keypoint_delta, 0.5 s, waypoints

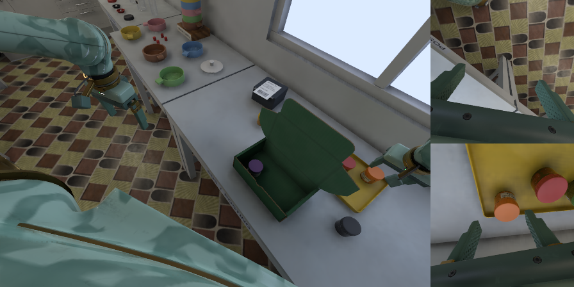R 528 502 243, 24 94 23, -68 -1 73, 69. L -255 383 359, 0 100 0, -90 0 44, 110. Base. Camera 602, 0 82 57, 100 0 0

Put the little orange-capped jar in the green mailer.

R502503511500500501500500501 L500500500 B500500500
